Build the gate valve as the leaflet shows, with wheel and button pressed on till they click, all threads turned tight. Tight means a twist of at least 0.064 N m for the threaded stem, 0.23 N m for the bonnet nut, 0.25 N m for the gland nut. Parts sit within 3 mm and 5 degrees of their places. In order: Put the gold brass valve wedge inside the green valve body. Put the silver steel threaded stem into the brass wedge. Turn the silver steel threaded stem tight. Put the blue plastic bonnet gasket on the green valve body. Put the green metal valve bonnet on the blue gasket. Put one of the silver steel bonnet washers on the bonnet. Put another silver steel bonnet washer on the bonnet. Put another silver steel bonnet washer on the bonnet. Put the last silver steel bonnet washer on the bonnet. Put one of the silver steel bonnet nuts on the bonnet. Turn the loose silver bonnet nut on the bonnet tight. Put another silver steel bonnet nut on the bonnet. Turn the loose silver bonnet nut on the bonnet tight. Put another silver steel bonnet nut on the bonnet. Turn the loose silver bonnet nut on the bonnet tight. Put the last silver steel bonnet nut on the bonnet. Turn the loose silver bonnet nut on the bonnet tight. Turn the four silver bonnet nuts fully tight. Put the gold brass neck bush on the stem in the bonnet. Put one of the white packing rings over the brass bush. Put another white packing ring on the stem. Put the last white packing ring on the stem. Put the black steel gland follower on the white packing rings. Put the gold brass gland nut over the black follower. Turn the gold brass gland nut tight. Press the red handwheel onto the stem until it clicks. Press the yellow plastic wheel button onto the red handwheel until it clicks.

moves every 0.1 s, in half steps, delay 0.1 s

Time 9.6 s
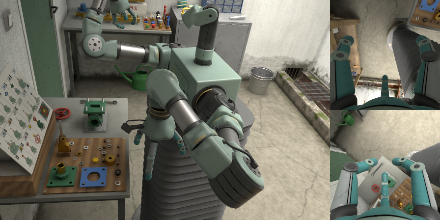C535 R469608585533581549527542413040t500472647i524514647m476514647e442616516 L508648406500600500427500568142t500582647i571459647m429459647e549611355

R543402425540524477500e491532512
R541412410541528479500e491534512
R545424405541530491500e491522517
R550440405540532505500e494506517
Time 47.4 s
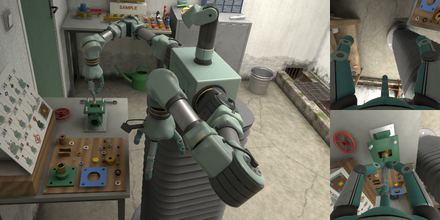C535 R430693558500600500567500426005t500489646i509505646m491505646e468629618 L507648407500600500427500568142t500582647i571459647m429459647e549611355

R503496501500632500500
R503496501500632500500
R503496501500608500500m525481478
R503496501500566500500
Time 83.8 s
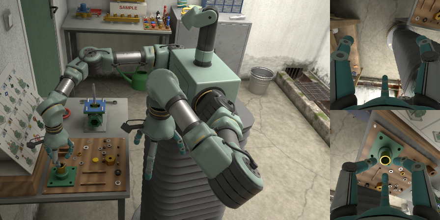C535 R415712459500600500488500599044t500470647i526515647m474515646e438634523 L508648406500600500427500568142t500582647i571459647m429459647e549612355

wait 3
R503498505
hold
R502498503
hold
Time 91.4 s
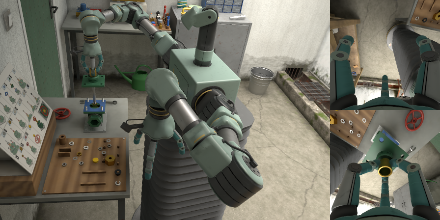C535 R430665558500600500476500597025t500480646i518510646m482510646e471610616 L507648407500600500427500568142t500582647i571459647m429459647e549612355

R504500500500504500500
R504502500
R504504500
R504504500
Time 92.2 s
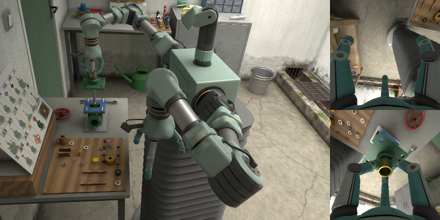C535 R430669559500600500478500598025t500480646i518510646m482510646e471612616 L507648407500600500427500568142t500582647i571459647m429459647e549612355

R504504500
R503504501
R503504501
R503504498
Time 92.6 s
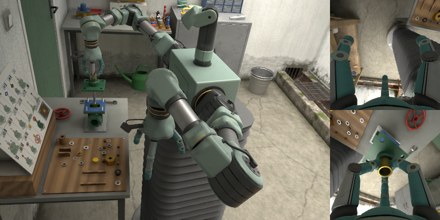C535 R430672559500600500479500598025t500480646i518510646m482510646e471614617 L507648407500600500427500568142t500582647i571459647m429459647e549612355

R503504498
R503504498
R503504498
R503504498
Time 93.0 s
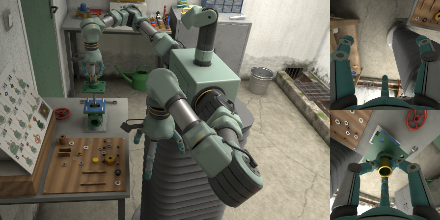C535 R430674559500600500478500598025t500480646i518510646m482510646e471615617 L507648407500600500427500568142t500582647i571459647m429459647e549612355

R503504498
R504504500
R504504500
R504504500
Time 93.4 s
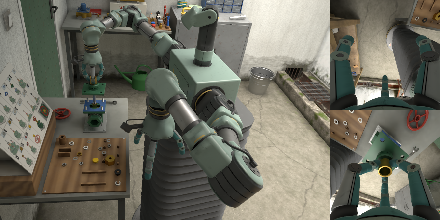C535 R430676558500600500478500598025t500480646i518510646m482510646e470615617 L507648407500600500427500568142t500582647i571459647m429459647e549612355

R503504498
R503504498
R502504499
R502502499
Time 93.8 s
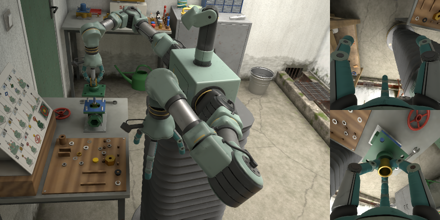C535 R431679558500600500478500598025t500480646i518510646m482510646e470617617 L507648407500600500427500568142t500582647i571459647m429459647e549612355

R504498500
hold
Ri472482480m529484479
hold
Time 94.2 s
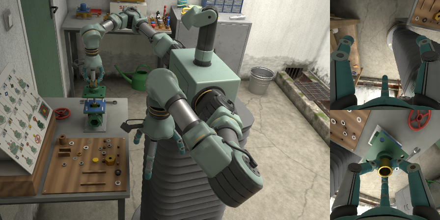C535 R431681559500600500479500598025t500480646i518510646m482510646e470617617 L507648407500600500427500568142t500582647i571459647m429459647e549612355

hold
R502510499
R502528499
R503544498
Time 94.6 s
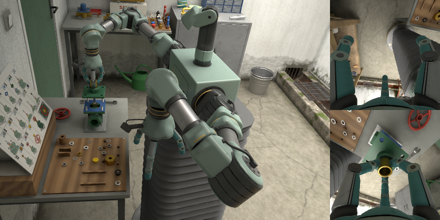C535 R430682559500600500478500598025t500480646i518510646m482510646e470618617 L507648407500600500427500568142t500582647i571459647m429459647e549612355

R503544498
R504538500e489512493
R504528500e493506495
R504512500e495500496
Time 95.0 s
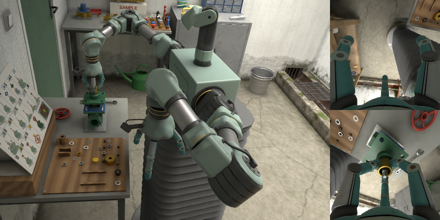C535 R430690558500600500478500598025t500480646i518510646m482510646e469621617 L507648407500600500427500568142t500582647i571459647m429459647e549612355

Re495502496
hold
hold
hold
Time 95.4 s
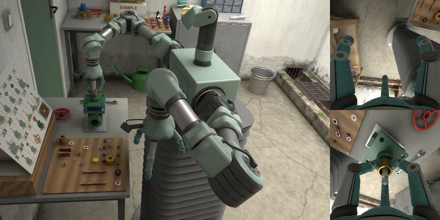C535 R431693559500600500478500598025t500480646i518510646m482510646e469621617 L507648407500600500427500568142t500582647i571459647m429459647e549612355

hold
R502492499500498500500
R502494499
R502498499
R503502498
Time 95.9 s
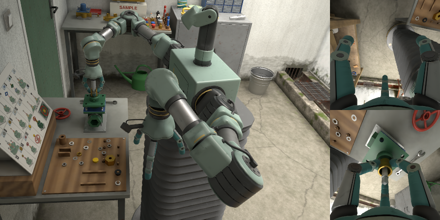C535 R430694559500600500478500597025t500480646i518510646m482510646e468622617 L507648407500600500427500568142t500582647i571459647m429459647e549612355

R503504498
R503504498
R502504499
R502504499
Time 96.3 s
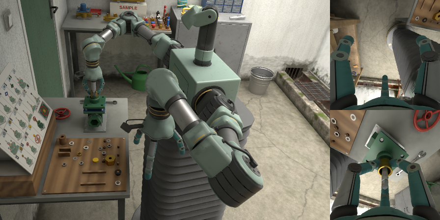C535 R430696558500600500478500597025t500480646i518510646m482510646e468623617 L507648407500600500427500568142t500582647i571459647m429459647e549612355

R503504501
R504504500
R503504498
R503504498
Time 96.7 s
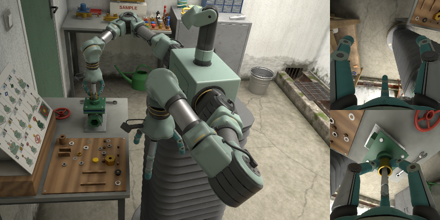C535 R430698559500600500478500597025t500480646i518510646m482510646e468623616 L507648407500600500427500568142t500582647i571459647m429459647e549612355

R503502498
R502498499
hold
hold
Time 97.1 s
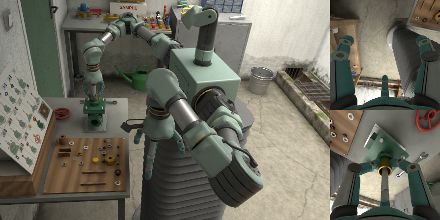C535 R430700558500600500478500597025t500480646i518510646m482510646e467624616 L507648407500600500427500568142t500582647i571459647m429459647e549612355

hold
R504500500t500515494i480489489m520488487
Rt500501501i491495497m509495497
Rt500472507i522513507m478513507
Rt500449503i539523505m461523506
Rt500448500i542525502m454526502
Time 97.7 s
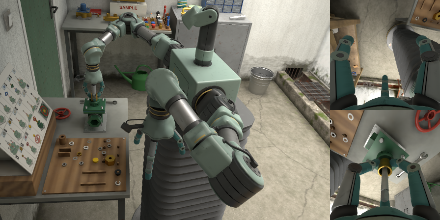C535 R430700558499600500478500597031t500475649i520511648m481511647e467624616 L508648407500600500427500568142t500582647i571459647m429459647e549612355

Rt500464495i531519497m464521495
Rt500482495i522513494m478513493
Rt500493497
Rt500496499
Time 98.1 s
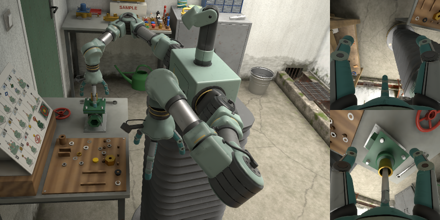C535 R430700558500600500478500597139t500420648i565538649m433539648e467624616 L507648407500600500427500568142t500582647i571459647m429459647e549612355

Rt500498499
hold
R500492500t500506500i497498499m504498500
R500462500t500513500i490494499m511494500
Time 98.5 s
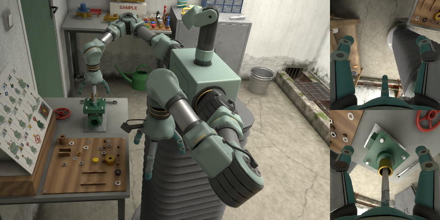C535 R431700558500600500478500597142t500418646i570541647m429541646e467624616 L507648407500600500427500568142t500582647i571459647m429459647e549612355

R502428499m511494500e506466499
R503394501t500510500i490495500m510494500
R504382500t500506500i490494500m510494500
R503404489502498499500t500505500i489494500m510494500
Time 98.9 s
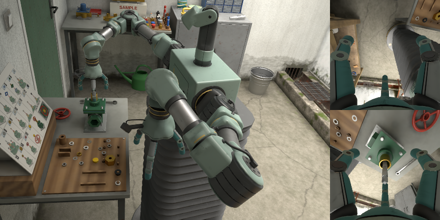C535 R430687558500600500478500597120t500432647i559534647m442534647e470618617 L507648407500600500427500568142t500582647i571459647m429459647e549612355

R503442477502496499500t500505500i490494500m510494500
R503488469500494500500t500506500i490494500m510494500
R501518465500494500500t500507500i489494500m510494500
R501538465500494500500t500508499i490494499m510494499
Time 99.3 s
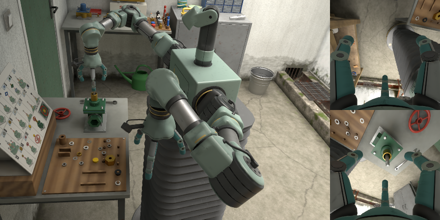C535 R430678554500600500475500597096t500439647i546527647m454527647e467614614 L507648407500600500427500568142t500582647i571459647m429459647e549612355

R504542466500494500500t500509499i490494495m510494495
R504542466t500509500i490494491m510494491
R504540466500494500500t500509500i488493487m512493487
R503540464t500512496i490494490m510494490
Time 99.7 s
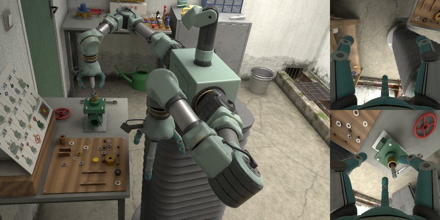C535 R431685549500600500472500596073t500448646i535520642m465520642e463616610 L507648407500600500427500568142t500582647i571459647m429459647e549612355

R503542464498494501500t500512493i490494494m510494494
R503542464498494501500t500512490i491495498m509495498
R502542467498494501500t500512490i495497500m505497500
R502540467500494500500t500510493i496498500m504497500
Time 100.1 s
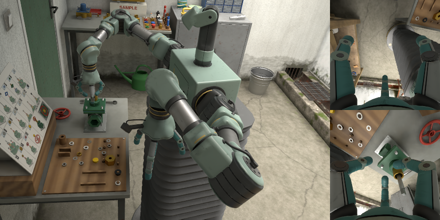C535 R431694541500600500468500595041t500464638i522512633m478513633e457619604 L507648407500600500427500568142t500582647i571459647m429459647e549612355

R502540467500494500500t500508496i498499500
R503540464t500506499m502499500
R503542464498494501500t500505499
R503542464t500505500
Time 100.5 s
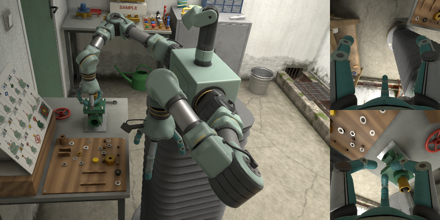C535 R431701536500600500466500594031t500473633i519511633m481511633e453621600 L507648407500600500427500568142t500582647i571459647m429459647e549612355

R502542467500494500500t500499499i497498499m503499499
R502540467500494500500t500500498i494496497m506496497
R502542467500494500500t500501500i500500501m499500500
R503542464498494501500i502501501m498501501
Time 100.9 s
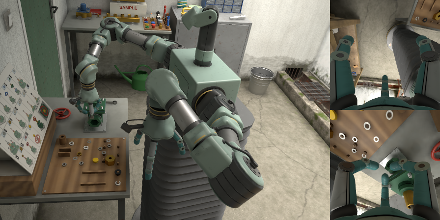C535 R431709530500600500462500593026t500476632i517510632m483510632e448626593 L507648406500600500427500568142t500582647i571459647m429459647e549612355

R504542466500494500500t500502501e476522458
R502540467e477522455
R503538469500494500500e480522461
R502536471498494501500e483524461
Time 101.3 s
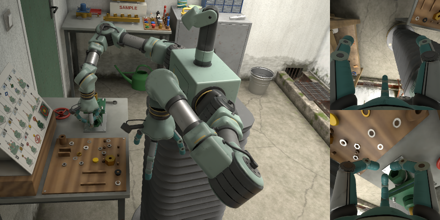C535 R431718522501600500459500591027t500478633i518510633m482511633e443631585 L507648406500600500427500568142t500582647i571459647m429459647e549612355

R501534474498494501500e485524469
R503534480498494501500
R503532485
R501536490501496502500
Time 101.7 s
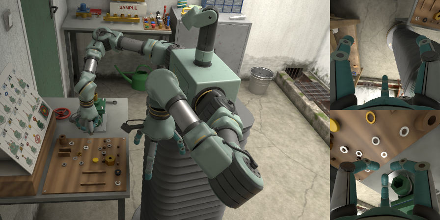C535 R431724518500600500456500590027t500478633i519511633m482511633e441634581 L507648406500600500427500568142t500582647i571459647m429459647e549612355

R502538492
R501528497
hold
hold
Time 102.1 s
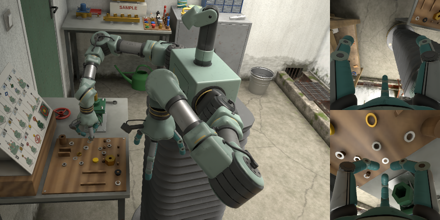C535 R431731516500600501454499589027t500478632i519511633m482511633e440638577 L507648406500600500427500568142t500582647i571459647m429459647e549612355

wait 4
R501498502
hold
hold
R500524504
R501548506
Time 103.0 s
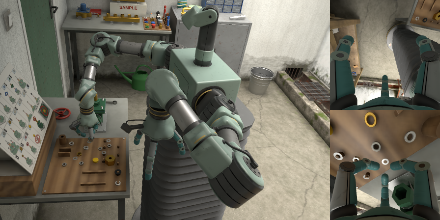C535 R431731516500600500454499589027t500478632i519511633m482511633e440639578 L507648406500600500427500568142t500582647i571459647m429459647e549612355

R503550505
R502532503
R501512502
hold
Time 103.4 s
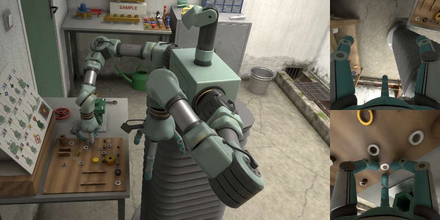C535 R431738517500600500454500589027t500478632i519511633m482511633e440643577 L507648406500600500427500568142t500582647i571459647m429459647e549612355

hold
R503498501
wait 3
R501500502
hold
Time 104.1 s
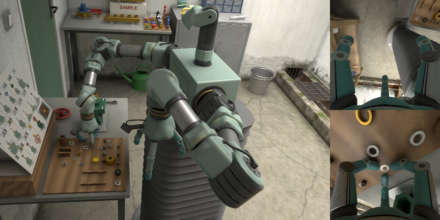C535 R431739517500600500454499589027t500478632i519511633m482511633e440644577 L507648406500600500427500568142t500582647i571459647m429459647e549612355

R503502501
R503500501
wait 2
Rt500506500i496498500m504497500
hold
Ri496498500m504497500
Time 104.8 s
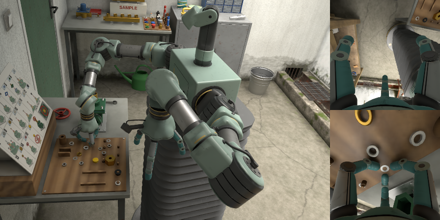C535 R431739517500600500454499589021t500482632i516509633m484509633e440644576 L508648406500600500427500568142t500582647i571459647m429459647e549612355

Rt500504500i496498500m504498500
Ri496498500m504498500
R501500502t500503500i496498500m504498500
Rt500501500i498499500m502499500
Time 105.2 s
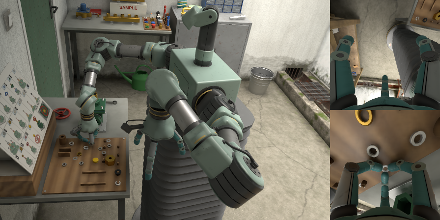C535 R431739517500600500454499589014t500486632i513508633m487507633e440644576 L508648406500600500427500568142t500582647i571459647m429459647e549612355

Rt500501499i497498498m503499498
Rt500502497i495497496m505497496
R501500502
Rt500503498m505498497
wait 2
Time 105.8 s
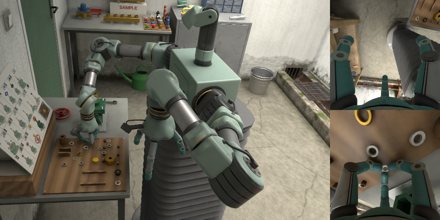C535 R431739517500600500454499589014t500485632i513507632m487507632e440644576 L507648406500600500427500568142t500582647i571459647m429459647e549612355

R503494501
R503490501
R501484502
R501478502
